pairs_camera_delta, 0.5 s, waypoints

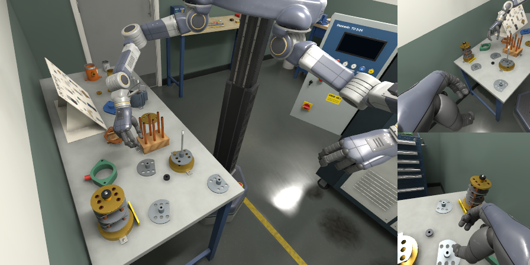R -243 29 870, 34 74 58, -13 65 -75, 36, tips 15 21 124, 24 72 125, 6 72 125, -10 40 66, -22 39 59. L 352 69 571, -16 48 86, 97 -10 23, 36, tips 15 -21 124, 23 -73 126, 6 -72 126, -10 -40 66, -21 -39 60. Base. Camera 1613, 8 -75 -66

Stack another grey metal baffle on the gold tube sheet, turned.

R: position x=-5 y=+87 z=+76 rotation rx=+1.6 ry=-16.6 rz=-14.0 grip=+1 thumb thumb_x=+0 thumb_y=+0 thumb_z=+0 middle middle_x=+0 middle_y=+0 middle_z=+0 ring ring_x=+0 ring_y=+0 ring_z=+0 little little_x=+1 little_y=+0 little_z=-1 | L: position x=+0 y=+1 z=+0 grip=-1 thumb thumb_x=+0 thumb_y=-1 thumb_z=+0 index index_x=+0 index_y=+0 index_z=+0 middle middle_x=+1 middle_y=-1 middle_z=+0 little little_x=+0 little_y=+1 little_z=+0 | base forward=+0 left=+0 turn_left=+0.0
